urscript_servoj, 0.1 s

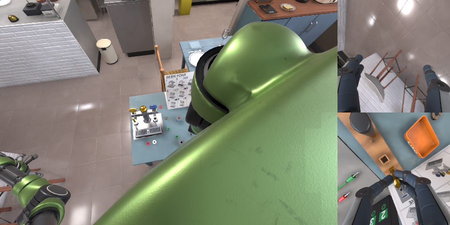R joints 75 11 79 -33 -86 -96, 159 -674 883, 12 4 -99, 92 38 12, 1, tips 0 -10 145, 12 9 146, -12 9 147. L joints 18 36 57 -13 -103 -16, 688 441 985, 45 16 -88, -89 4 -45, 126, tips 0 75 145, 12 -74 147, -12 -74 147. Torso joints 770. Base. Head -48 63. Camera 76 -49 1756, 30 -34 -89, -74 -67 0
servoj([1.3108, 0.1876, 1.3867, -0.5678, -1.4955, -1.6776]) # right
rq_move(252) # right
set_thumb([0.000, -0.010, 0.145]) # right
set_index([0.012, 0.009, 0.146]) # right
set_middle([-0.012, 0.009, 0.147]) # right
servoj([0.3095, 0.6360, 0.9888, -0.2206, -1.7959, -0.2821]) # left
rq_move(0) # left
set_thumb([0.000, 0.075, 0.145]) # left
set_index([0.012, -0.074, 0.147]) # left
set_middle([-0.012, -0.074, 0.147]) # left
set_torso([0.770])
set_base([0.000, 0.000, 0.0000])
set_head([-0.8343, 1.0998])

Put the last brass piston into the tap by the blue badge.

servoj([1.2223, 0.0509, 1.6170, -0.5414, -1.4788, -1.8763]) # right
rq_move(255) # right
set_thumb([0.000, -0.005, 0.144]) # right
set_index([0.012, 0.006, 0.145]) # right
set_middle([-0.012, 0.006, 0.145]) # right
servoj([0.3100, 0.6365, 0.9875, -0.2202, -1.7951, -0.2825]) # left
